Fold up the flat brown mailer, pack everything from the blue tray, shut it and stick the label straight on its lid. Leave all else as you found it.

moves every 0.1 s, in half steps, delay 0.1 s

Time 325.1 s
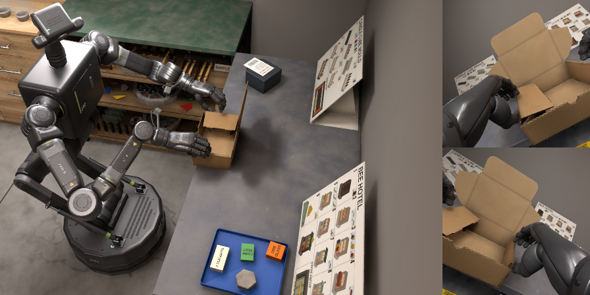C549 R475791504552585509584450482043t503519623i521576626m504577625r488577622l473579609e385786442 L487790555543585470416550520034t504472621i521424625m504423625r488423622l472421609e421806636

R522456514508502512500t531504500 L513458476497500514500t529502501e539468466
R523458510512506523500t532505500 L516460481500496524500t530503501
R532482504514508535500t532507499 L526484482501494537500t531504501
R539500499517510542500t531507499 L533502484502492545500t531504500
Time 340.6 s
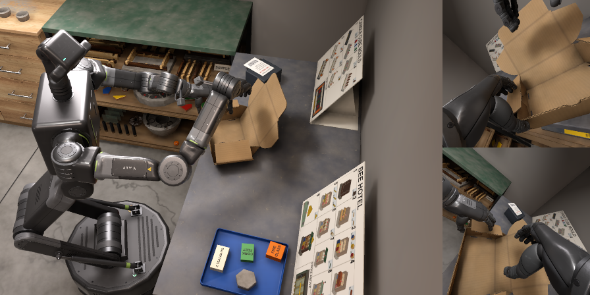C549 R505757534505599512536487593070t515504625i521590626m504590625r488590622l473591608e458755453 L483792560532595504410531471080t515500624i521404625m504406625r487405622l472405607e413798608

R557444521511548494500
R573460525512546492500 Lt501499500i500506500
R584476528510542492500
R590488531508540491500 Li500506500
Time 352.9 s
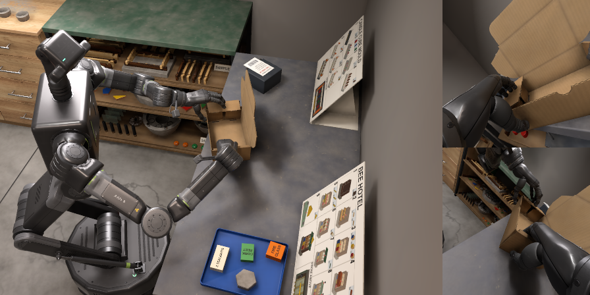C549 R493808507498597523493477597004t516539622i520558624m504559624r488563621l473567609e443787427 L484797560551586508419551472080t515499624i521405625m504404625r487412622l474416610e404804612

Ri500490496m500495497r500498500l500497500
Rm500495498 Lt500502500i500501501m499503500r501493500l499490497
R502492500 Li499502501
Rr500498500 Lm499504500l499491497
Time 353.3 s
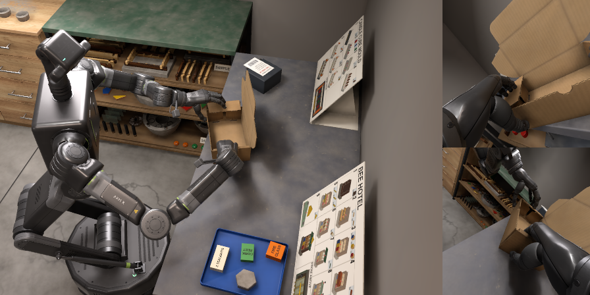C549 R493807507498597526492474596004t516538622i521557624m504558624r488561621l473567609e442787426 L484798560551586507418551472082t515500625i522403625m504402625r487408622l473411609e404804612

R502498502492508499500t502527487m500495497 Li499505501l499495498
R499502506478510498500t501521491i500493497m500496498l500498500 Li499506502m500506501
R499502508470508499500t500507498i500497499m500498499r500500499l500499500 Li499507502m500507501
R498506510467504500500t500499500i500499500m500499500l500502500 Lm500508501
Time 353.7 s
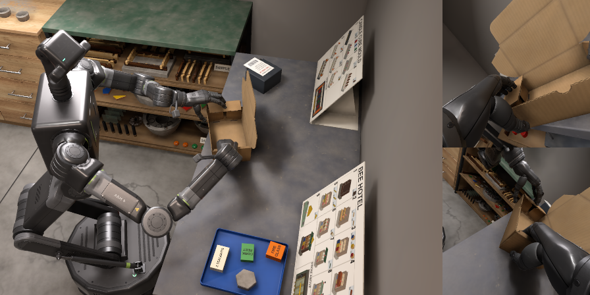C549 R493808507500599515495485599004t516539622i521558625m504559624r488561621l473565609e443785426 L484798560551586508418551473084t515501624i521402625m504402625r488405622l472405607e404804612

R499508508465502500500t501498500i500501500m500501500r500501500l500504500 Li500508501m500508500
R499508506468502498500t501498500i500502500m500502500r500503500l500504500 Lm500509500
Rt501498500i500503500m500503500l500504500 Li499509500
R498504502498500500500t500494500i500507500m500506500r500506500l500506500 Li499509500m500509500
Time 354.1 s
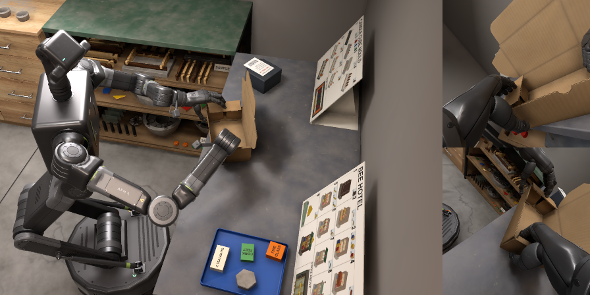C549 R493808508501600492496508600009t516535623i521558624m504561624r488563621l473569609e448780432 L484797560551586507418551473082t515501624i521403625m504403625r488405622l472405607e404804612

R498502500506500501500t499486501i500516501m500512501r500511501l500510500
R498500500508500501500t499485501i500520501m500515501r500511501 Li499509501m500509500
R498498502510500500500t499489501i500520501m500514501r500506501l500504500
R495498503510500500500i500515500m500510500r500502500l500499500 Lm501509500
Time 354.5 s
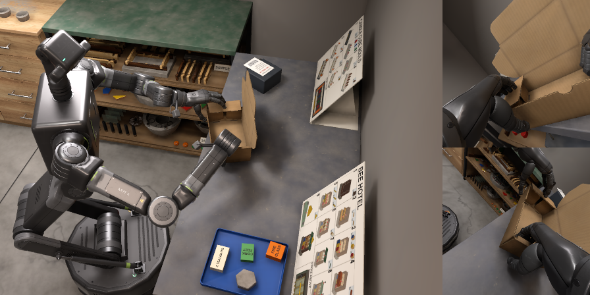C549 R494808508500600496497504600035t515522624i521573625m504573625r488574621l473579609e448780432 L484797560551586508418551472081t515501624i521405625m504404625r488405622l472405607e404804612

Lm501510500
R498498500i500497500m501500500
Ri500492501m500496501 Li499509501
Ri500491501m500495501
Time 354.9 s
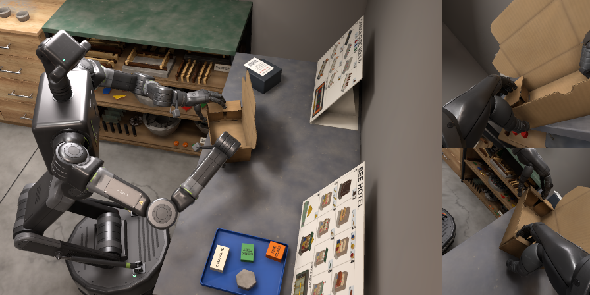C549 R493808508500600500497500600046t515519624i521581625m504579625r488575621l473577609e447781430 L484797560551586508418551472081t515501624i521405625m504405625r488405622l472405607e404804612

hold
Li499509501m500510501
Rm500498499
R496498501 L496510499
Lm500510500
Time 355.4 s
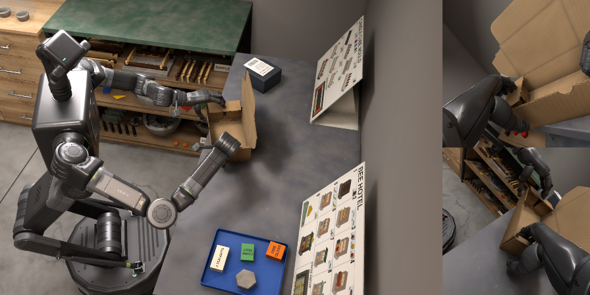C549 R493808508500600500497500600040t515519624i521574626m504575626r488575621l473577609e447781430 L484797560551586508419551472080t515501624i521406625m504405625r488405622l472405607e404804612

Rm500501500
hold
hold
R498456500t500498500i500502500m500502500r500502500l500502500
R498414500 Li500507501
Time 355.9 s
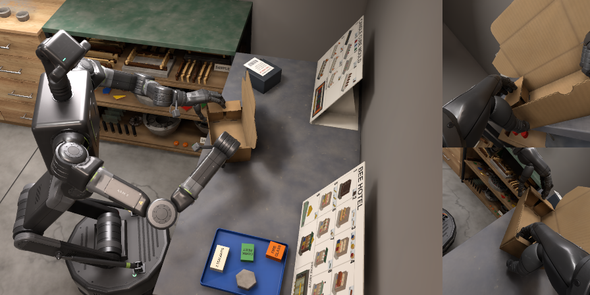C549 R493808508500600500497500600040t515519624i521574626m504575625r488575621l473577609e447781430 L484797560551586508419551472080t515501624i521407625m504406625r488405622l472405607e404804612

R500392502502506500500
R500406502502514502500
R504438501503532505500e504470491
R508472501505548507500e494488479
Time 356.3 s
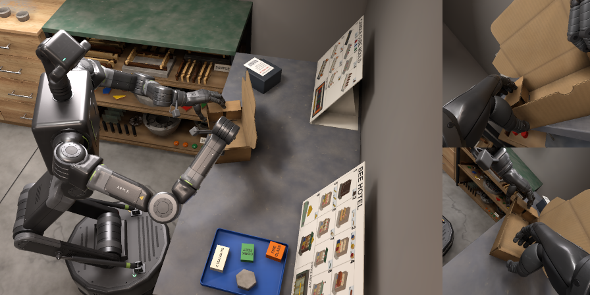C549 R493788508499600501504499600044t515517624i521576626m504576625r488576621l473579609e450773431 L484797560551586508419551472080t515501624i521406626m504406625r488405622l472405607e404804612

R508492499505558507500
R508496499507560507500 Li500506501m499509500
R508496499507560507500
R508498501507560507500
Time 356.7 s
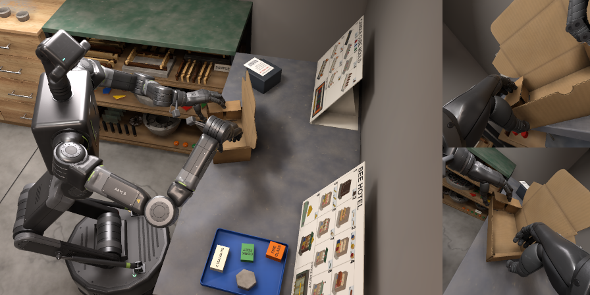C549 R495786508495600506545496589044t515517624i521576626m504576625r488576621l473579609e448772427 L484797560551586508419551472080t515501624i521406626m504406625r488405622l472405607e404803612

R508500501505560507500
R508500501507560507500
R508498501507560507500
R506498501507560507500
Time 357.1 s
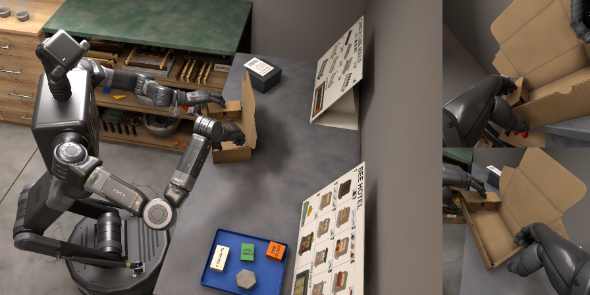C549 R498786508494599514582497558044t515517624i521576626m504576625r488576621l473579609e447773425 L484797560551586508419551472080t515501624i521406626m504406625r488405622l472405607e404803612

R506498501505560507500
R506500501505560507500
R508498501505560507500
R506500501507556507500 Lm500509500
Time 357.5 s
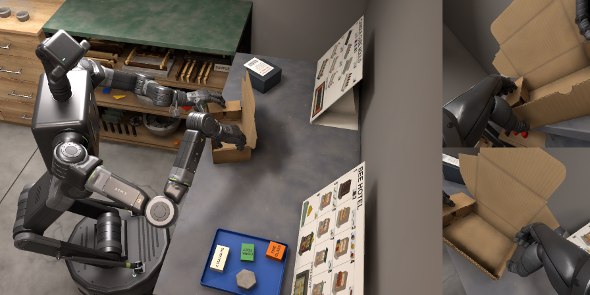C549 R499787509497598520598500517044t515517624i521576626m504576625r488576621l473579609e449773429 L484797560551586508419551472080t515501624i521406626m504406625r488405622l472405607e404803612

R504502501503536505500 Li500506500
R500506500
R500504500500502500500
hold
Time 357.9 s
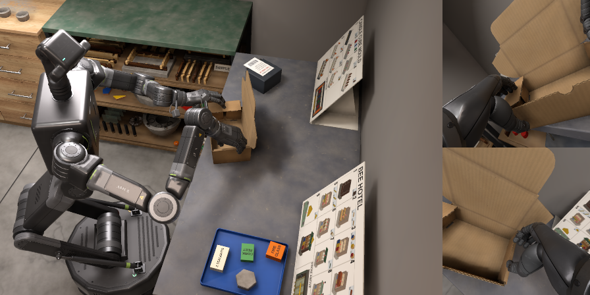C549 R500787509498598522600502501044t515517624i521576626m504576625r488576621l473579609e449774431 L484797560551586508419551472080t515501624i521406625m504406625r488405622l472405607e404803612

Li500505501
hold
R498500502
R498506500
R498518500
R498552500e488520488
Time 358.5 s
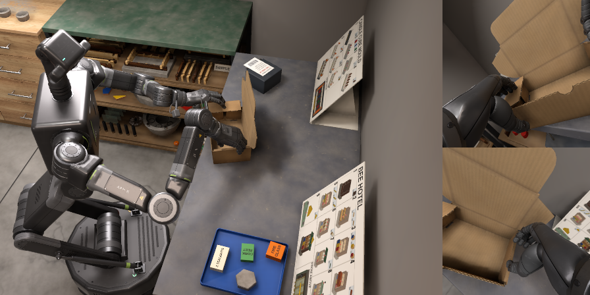C549 R500788509498597522600502502044t515517624i521576626m504576625r488576621l473579609e449774431 L484797560551586508419551472080t515501624i521406625m504406625r488405622l472405607e404803612

R498578500
R496584499 Lm500508499
R506502501500500500500i500501500m500501500r500501500l500501500 L506502501500500500500i499505500
R510502502t497498502
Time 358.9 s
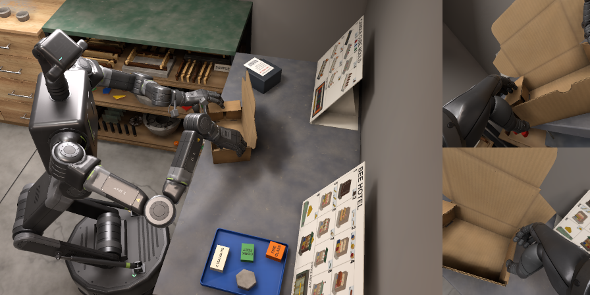C549 R500791508500597525600500502044t517519623i522579625m504576625r488576621l473579609e448776429 L483797560551586508419551472079t515501624i521407626m504408625r488405622l472405607e404803612

Rt498497502i499498500 Li500503500m501504500
Li500500501m501501501
Li500498501m501499502
Rt499500500 Li500498500m501499501
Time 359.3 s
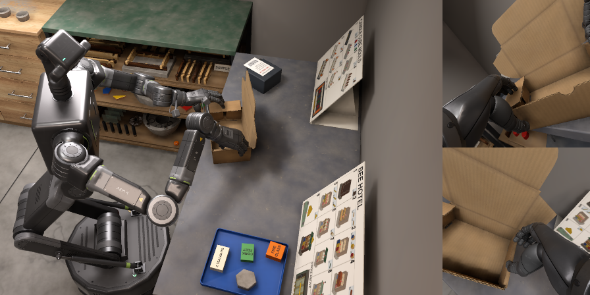C549 R501790509499597525600500502046t516516625i521577625m504577625r488577621l473580609e448776429 L484797561552585508419552472075t515501624i521410626m504411624r488405622l472405607e404803612

L496490499i500498500m501498501
Rt498498500 L492472499t500499500r500501500l499500500
L491438506501510504500i500499499m500498500l499500500
L491412517505524507500m499498500l500499500e518446534
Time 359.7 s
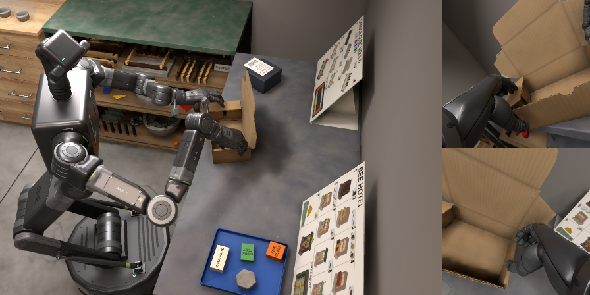C549 R501790509499597525600500502045t516517625i521577625m504577625r488577621l473580609e448776429 L483794561551586508419551472077t515501625i521407626m505409626r488405622l472405607e405803612

Rt498499500 L496412524507540507500
L500436524507550505500
L501462527504556503500
L502478525500558498500
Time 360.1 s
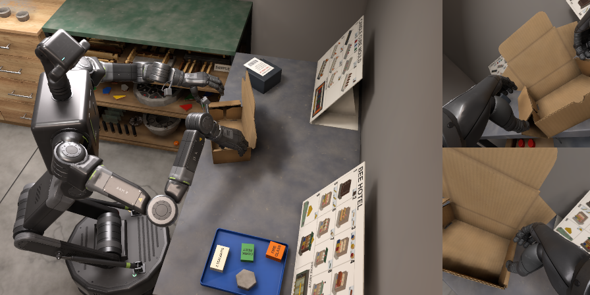C549 R501790509499597525600500502046t515517625i521577625m504577625r488577621l473580609e448775429 L483779564548588499412548496078t515500625i521407625m504407626r488406622l472405607e406792621

L500492522497558493500
L502500523495558493500
L504504523493558493500
L506506521494558491500
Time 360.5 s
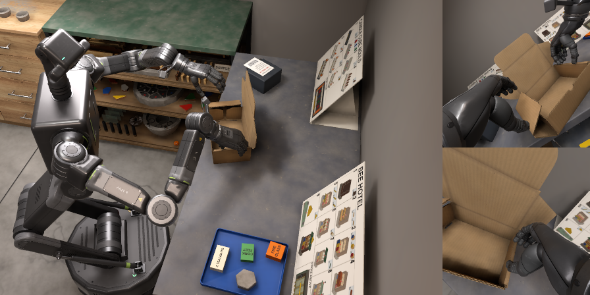C549 R501790509499597525600500502045t515517624i521577625m504577625r488577621l473580609e448776429 L483776568546587479420550532078t515500625i521407625m504407626r488406622l472405607e394786634

Rt498498499 L507510520494556491500
L507512518491556492500
L508514514491558492500
Rt499498500 L507518507489558492500
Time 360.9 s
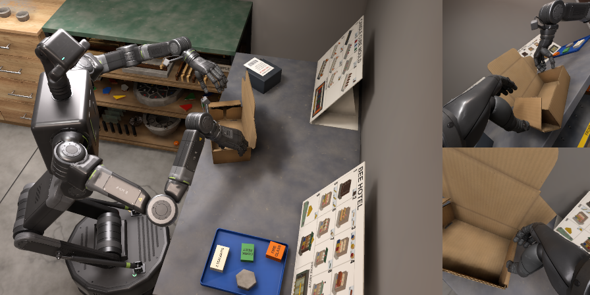C549 R501790509499597525600500502046t515517624i521577625m504577625r488577621l473580609e448776429 L484778572537583458442556559078t515500625i521407625m504407626r488406622l472405607e390785637

Rt499498501 L508522499489558492500
L509524496489556492500
Rm500501501 L505514495493538495500
L500506498496516497500
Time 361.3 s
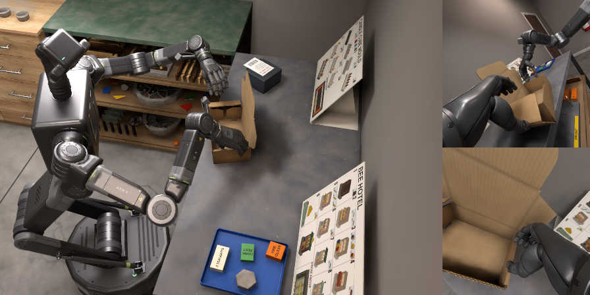C549 R501790509499597525600500502046t515516624i521577625m504577625r488577621l473580609e448775429 L486783572518576438476565572078t515500625i521407625m504407626r488406622l472405607e403789626

R496506499t499499501
hold
Rt499500501i500499500m500498500
R500502500t500503500i500497500l500499500 L500498498
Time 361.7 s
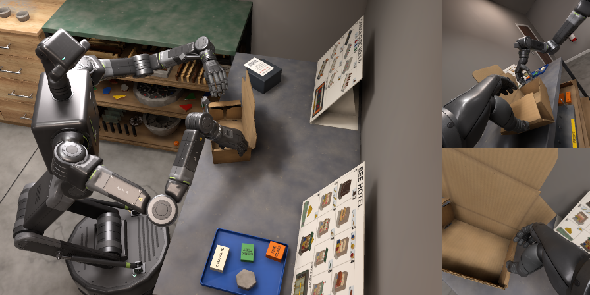C549 R501790509499597525600500502046t515517625i521577625m504578626r488577621l473580609e448775429 L485783572517575436479566572078t515500625i521407625m504407626r488406622l472405607e404789625

R502496500t500501500i500499500
R502490500
R500484500
R498484498
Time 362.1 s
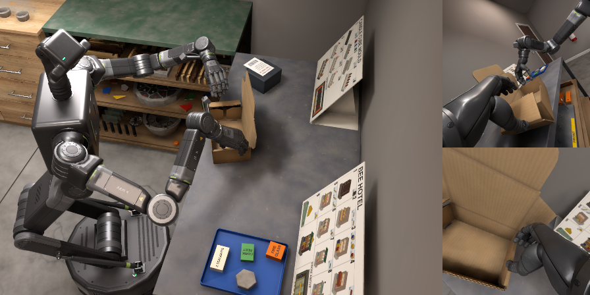C549 R502790509499597524600501502043t515517625i521576625m504576626r488577621l473579609e448775430 L486783572517575437478566572078t515500625i521407625m504407626r488406622l472405607e404789625

hold
hold
hold
hold
hold
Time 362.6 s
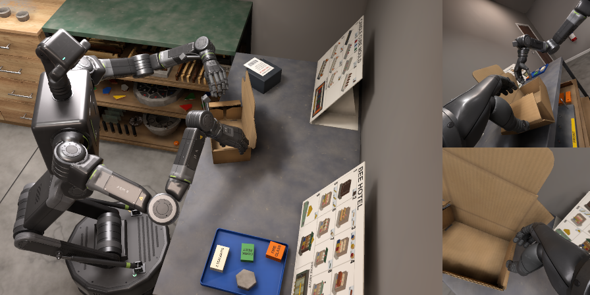C549 R502788509500597524600500502044t515517625i521576625m504576626r488577621l473579609e449774430 L486783572517575437478566572078t515500625i521407625m504407626r488406622l472405607e404789625

hold
hold
R498498498
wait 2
R492506499498500502500 L498516498498502500500
R488516498495502503500 L497532495496502497500
R490522498 L497540493496502497500
R494518499 L498536491496500497500
